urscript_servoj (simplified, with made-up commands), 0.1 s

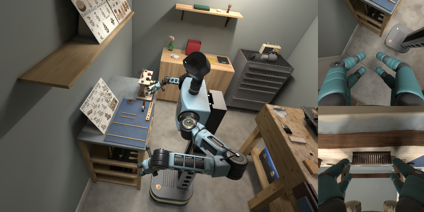R joints 139 136 -146 83 -82 34 34, 359 -608 67, 74 -2 -67, 3 100 0, 88, tips 18 -52 131, 19 53 131, -19 51 131, -19 -51 131. L joints 74 135 -68 133 -59 76 -154, 262 419 341, 24 -26 -93, -87 -48 -10, 21, tips 19 18 131, 19 -19 131, -19 -19 131, -19 18 131. Torso joints 813. Base. Camera 245 834 1155, 0 -74 -67, -99 -10 11
right: servoj([2.4216, 2.3779, -2.5425, 1.4457, -1.4252, 0.6010, 0.5938])
right: rq_move(53)
right: set_thumb([0.018, -0.052, 0.131])
right: set_index([0.019, 0.053, 0.131])
right: set_middle([-0.019, 0.051, 0.131])
right: set_ring([-0.019, -0.051, 0.131])
left: servoj([1.2876, 2.3588, -1.1870, 2.3178, -1.0300, 1.3199, -2.6944])
left: rq_move(207)
left: set_thumb([0.019, 0.018, 0.131])
left: set_index([0.019, -0.019, 0.131])
left: set_middle([-0.019, -0.019, 0.131])
left: set_ring([-0.019, 0.018, 0.131])
set_torso([0.813])
set_base([0.000, 0.000, 0.0000])

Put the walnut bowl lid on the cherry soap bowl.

right: servoj([2.2820, 2.3715, -2.4320, 1.5732, -1.4367, 0.6117, 0.6867])
right: rq_move(54)
right: set_thumb([0.018, -0.052, 0.132])
right: set_index([0.019, 0.052, 0.131])
left: servoj([1.2872, 2.3588, -1.1870, 2.3170, -1.0294, 1.3212, -2.6948])
left: set_thumb([0.019, 0.019, 0.132])
set_base([0.000, 0.000, -0.0001])
